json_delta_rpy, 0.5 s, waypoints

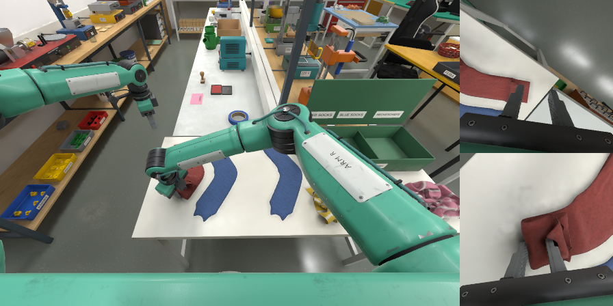R 473 193 17, 11 -7 -99, 88 -46 13, 31. L 717 324 159, 0 0 -100, 90 44 0, 40. Base. Head 0 49. Camera 134 2 631, 66 0 -75, 0 -100 0

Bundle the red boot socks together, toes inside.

{"right": {"position": {"x": 5.3, "y": -3.2, "z": -2.3}, "rotation": {"roll": 0.1, "pitch": 0.3, "yaw": 0.0}, "grip": 0.17}, "left": {"position": {"x": 0.2, "y": 0.3, "z": -0.1}, "rotation": {"roll": 0.1, "pitch": 0.0, "yaw": 0.0}}, "base": {"forward": 0.0, "left": 0.1, "turn_left": 0.0}}
